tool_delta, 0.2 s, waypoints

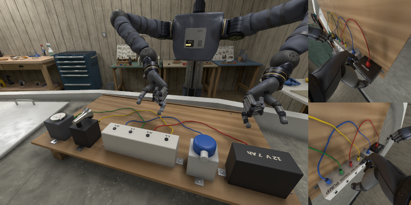R -22 252 451, -43 50 -75, 88 42 -22, 47, tips 15 5 124, 15 89 125, 6 44 73, -10 41 62, -22 40 56. L 330 254 345, -10 50 -86, 84 -42 -34, 47, tips 15 -4 125, 15 -90 125, 7 -43 73, -10 -41 63, -22 -40 58. Camera 374, -1 46 89, 100 2 0

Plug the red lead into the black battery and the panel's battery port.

R502471475500500500501t500500500i500500500m500499501r500500502l500500502 L502531476499500501501t500501500i500500500m500500501r500500501l501500501
